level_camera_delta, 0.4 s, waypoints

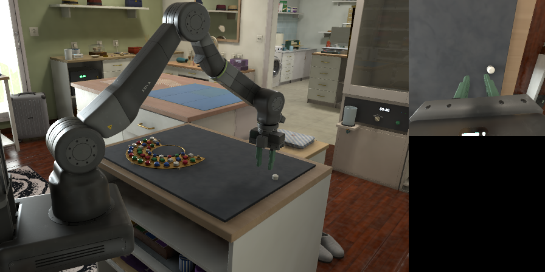R 217 476 1071, 1 100 2, 81 0 -59, 33. Base. Camera 533, 1 33 94, 100 -2 0

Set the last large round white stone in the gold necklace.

R537511482497503501500 B500500500
